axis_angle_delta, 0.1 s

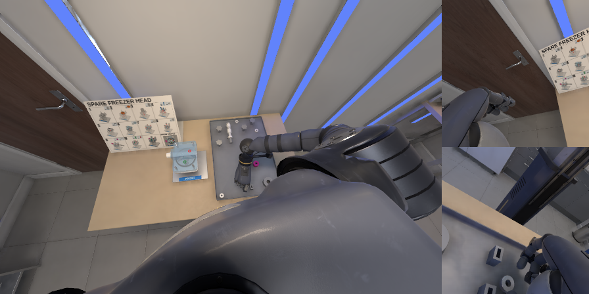R 219 -230 22, -2 2 -100, -81 58 3, 18, tips 17 24 106, 17 71 108, 6 43 74, -10 40 66, -22 39 60. L 415 449 536, 0 0 -100, -100 0 0, 96, tips 15 12 123, 21 -106 124, 4 -106 125, -13 -107 122, -28 -104 102. Base. Head -29 62. Camera 106 -30 791, 41 -22 -89, -48 -88 0

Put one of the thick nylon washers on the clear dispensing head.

right position: 0.0 0.0 -0.1; rotation: -0.49 -0.82 -0.29 0.1; gripper: 1.9; thumb: -0.1 0.0 0.1; index: 0.0 0.0 0.0; middle: 0.0 0.0 0.0; ring: 0.0 -0.1 0.0; little: 0.0 0.0 0.0
left position: 0.0 0.0 0.0
base: 0.0 0.0 0.0
